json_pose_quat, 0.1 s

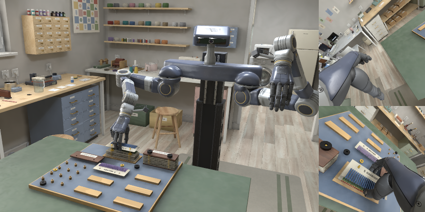R 414 -327 905, 0 0 -100, 100 -1 0, 54, tips 15 13 124, 23 82 126, 7 82 126, -10 42 58, -22 41 52. L 443 322 1212, 0 0 -100, -100 0 0, 96, tips 15 12 123, 21 -106 124, 4 -106 125, -13 -107 122, -28 -104 102. Base. Camera 1509 271 1482, -90 -34 -29, -36 93 3
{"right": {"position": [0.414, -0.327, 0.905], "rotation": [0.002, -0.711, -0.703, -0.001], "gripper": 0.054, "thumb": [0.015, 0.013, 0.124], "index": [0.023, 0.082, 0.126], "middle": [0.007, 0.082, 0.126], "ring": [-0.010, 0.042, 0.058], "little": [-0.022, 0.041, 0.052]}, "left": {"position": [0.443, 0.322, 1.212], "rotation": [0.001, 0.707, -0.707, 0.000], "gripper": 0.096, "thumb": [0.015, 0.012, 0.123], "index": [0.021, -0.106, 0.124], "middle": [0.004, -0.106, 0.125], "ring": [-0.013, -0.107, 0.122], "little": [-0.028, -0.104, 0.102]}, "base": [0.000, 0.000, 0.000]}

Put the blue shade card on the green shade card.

{"right": {"position": [0.415, -0.327, 0.904], "rotation": [0.001, -0.711, -0.703, -0.001], "gripper": 0.039, "thumb": [0.015, 0.020, 0.124], "index": [0.024, 0.078, 0.125], "middle": [0.007, 0.079, 0.125], "ring": [-0.010, 0.042, 0.057], "little": [-0.021, 0.041, 0.053]}}
